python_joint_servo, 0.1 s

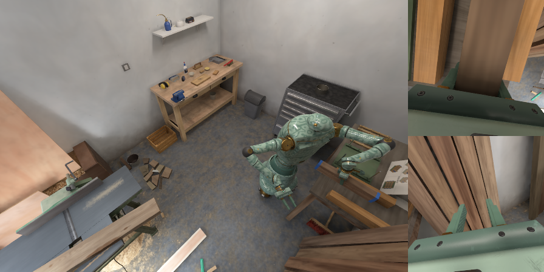R joints 51 98 -67 132 -23 -40 -50, 517 -398 983, 98 9 -17, 9 -100 -1, 42. L joints 122 26 -105 122 119 -102 -26, 450 104 953, 27 14 -95, 47 -88 0, 55. Torso joints 247. Base. Camera 754 -1001 2236, -65 11 -75, 26 96 -8
right.servo_j([0.895, 1.718, -1.174, 2.302, -0.402, -0.701, -0.871])
right.gripper.move(0.042)
left.servo_j([2.125, 0.459, -1.837, 2.121, 2.071, -1.785, -0.459])
left.gripper.move(0.055)
torso.move(0.247)
base.move(0.000, 0.000, 0.000)

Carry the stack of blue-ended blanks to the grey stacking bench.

right.servo_j([0.895, 1.719, -1.177, 2.300, -0.408, -0.699, -0.865])
left.servo_j([2.133, 0.455, -1.834, 2.121, 2.081, -1.789, -0.456])
left.gripper.move(0.045)
base.move(-0.008, 0.019, 0.021)
